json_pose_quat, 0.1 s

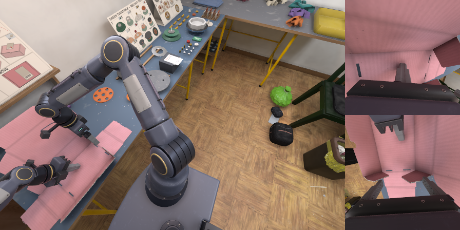R 475 -168 100, -17 2 -98, 98 -14 -17, 110. L 485 -40 15, -6 -47 -88, -13 -87 48, 0. Base. Head -66 57. Camera 0 -64 730, 22 -50 -84, -91 -41 0
{"right": {"position": [0.475, -0.168, 0.100], "rotation": [0.065, -0.752, -0.654, 0.058], "gripper": 0.110}, "left": {"position": [0.485, -0.040, 0.015], "rotation": [0.246, 0.967, -0.070, -0.015], "gripper": 0.000}, "base": [0.000, 0.000, 0.000], "head": [-1.150, 0.993]}

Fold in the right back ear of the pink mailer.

{"right": {"position": [0.446, -0.164, 0.094], "rotation": [0.061, -0.752, -0.654, 0.055]}, "left": {"position": [0.483, -0.040, 0.004], "rotation": [0.241, 0.968, -0.070, -0.017]}}
